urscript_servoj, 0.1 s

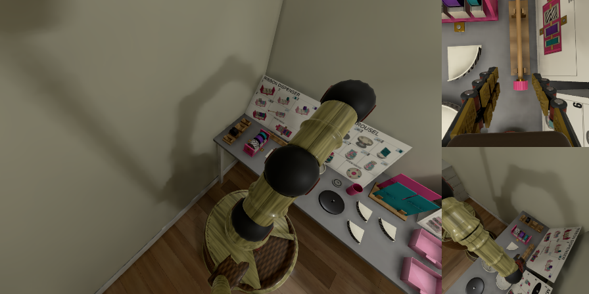R joints 88 23 41 74 29 46 -112, 142 -609 101, 34 3 -94, 5 -100 -1, 52. Torso joints 252. Base. Camera 22 133 932, 40 -38 -83, -69 -72 0
servoj([1.5445, 0.4064, 0.7165, 1.2978, 0.5010, 0.8034, -1.9575])
rq_move(155)
set_torso([0.252])
set_base([0.000, 0.000, 0.0000])

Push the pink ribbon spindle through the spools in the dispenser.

servoj([1.5583, 0.4324, 0.7133, 1.2751, 0.4958, 0.7969, -1.9635])
